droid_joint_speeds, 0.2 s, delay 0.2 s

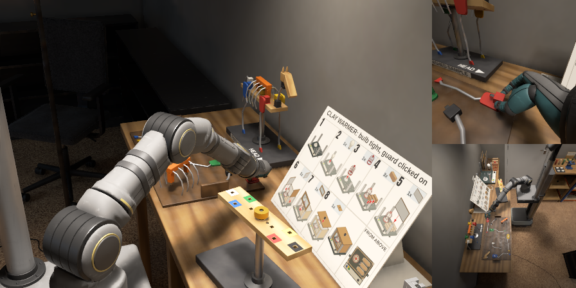R joints -38 61 1 67 -68 1 119, 566 445 29, 1 61 -79, 100 -1 1, 4, tips 12 28 104, 13 52 105, 5 37 59. Torso joints 576. Base. Camera 39 -729 761, 30 85 -44, 94 -33 0

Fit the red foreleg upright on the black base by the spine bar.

[0.08, -0.04, 0.13, 0.02, -0.03, 0.06, -0.07, 1.00, 0.000, 0.000, 0.000, 0.000, 0.000, 0.000, 0.000, 0.000, -0.007, 0.000, 0.000, 0.000, 0.00]
